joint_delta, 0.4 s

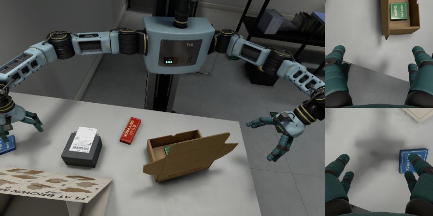R joints 109 95 -107 66 -89 89 -134, 345 -677 89, 6 3 -100, 27 -96 -1, 101, tips 18 -59 131, 19 58 131, -19 58 131, -19 -58 131. L joints 99 32 -80 52 -65 94 -153, 599 174 244, 0 -50 -87, -100 -3 1, 112, tips 18 66 131, 19 -66 131, -19 -66 131, -19 66 131. Torso joints 602. Base. Camera 854 -293 770, -62 21 -75, 20 97 11

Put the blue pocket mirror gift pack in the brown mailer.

R514510480460494492452499t500499500i500500500m500500500r500499500 L501499499498501500499500t500501500i500501500m500501500r500500500 B500500500
